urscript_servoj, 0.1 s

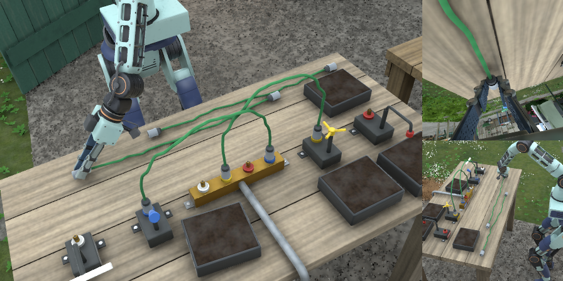R joints 3 52 -24 98 -50 28 -57, 516 -362 43, 2 -66 -75, 100 -4 7, 23. Torso joints 361. Base. Camera 1409 -306 900, -66 25 -71, 43 90 -9
servoj([0.0442, 0.9002, -0.4136, 1.7183, -0.8787, 0.4852, -1.0002])
rq_move(213)
set_torso([0.361])
set_base([0.000, 0.000, 0.0000])

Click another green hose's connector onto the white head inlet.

servoj([0.1629, 0.8536, -0.3105, 1.6446, -0.7612, 0.5279, -1.0701])
rq_move(253)
set_base([0.000, 0.000, -0.0001])
